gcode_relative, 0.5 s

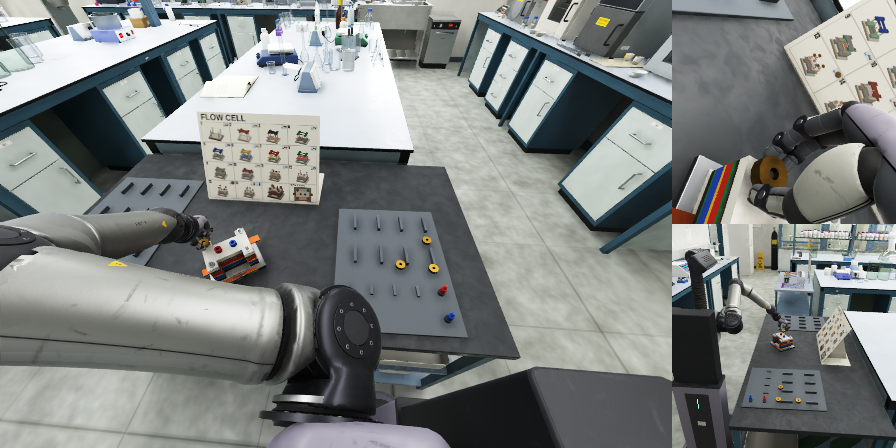R 442 -428 99, 0 0 -100, 29 -96 0, 18, tips 13 24 104, 21 54 105, 5 55 105, -8 34 49. Base. Head -86 49. Camera 57 -79 605, 5 -66 -75, -100 -7 0

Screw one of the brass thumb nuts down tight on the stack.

G91 G1 X0.4 Y1.2 Z-0.2 A-0.2 B0.0 C-19.7 S3.1
M100 (thumb) 1.2 4.4 -3.4
M100 (index) -0.6 -1.9 -0.7
M100 (middle) 0.0 -2.4 -1.3
M100 (ring) 0.0 1.8 -2.2
